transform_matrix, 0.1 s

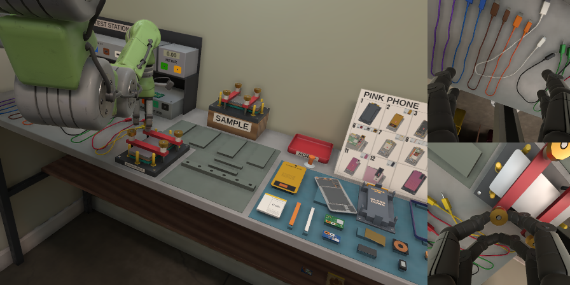R 527 78 79, 0 0 -100, -68 -74 0, 19, tips 18 -17 146, 18 18 146, -18 4 141, -18 -5 141. L 497 480 145, 0 0 -100, 50 -87 0, 126, tips 18 74 147, 18 -74 147, -18 -74 147, -18 74 147. Base. Camera -122 -545 498, 77 43 -46, 54 -84 11
right matrix: 0.737 -0.676 -0.005 0.527 -0.676 -0.737 0.000 0.078 -0.004 0.003 -1.000 0.079; gripper: 0.019; thumb: 0.018 -0.017 0.146; index: 0.018 0.018 0.146; middle: -0.018 0.004 0.141; ring: -0.018 -0.005 0.141
left matrix: 0.868 0.497 -0.002 0.497 0.497 -0.868 -0.001 0.480 -0.002 0.000 -1.000 0.145; gripper: 0.126; thumb: 0.018 0.074 0.147; index: 0.018 -0.074 0.147; middle: -0.018 -0.074 0.147; ring: -0.018 0.074 0.147
base: 0.000 0.000 0.000

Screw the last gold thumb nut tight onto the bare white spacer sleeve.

right matrix: 0.315 -0.949 0.000 0.534 -0.949 -0.315 0.002 0.083 -0.002 0.000 -1.000 0.081; gripper: 0.004; thumb: 0.019 0.016 0.128; index: 0.018 -0.028 0.116; middle: -0.018 -0.025 0.121; ring: -0.018 0.024 0.121
left matrix: 0.868 0.497 -0.001 0.496 0.497 -0.868 -0.001 0.480 -0.001 0.000 -1.000 0.145
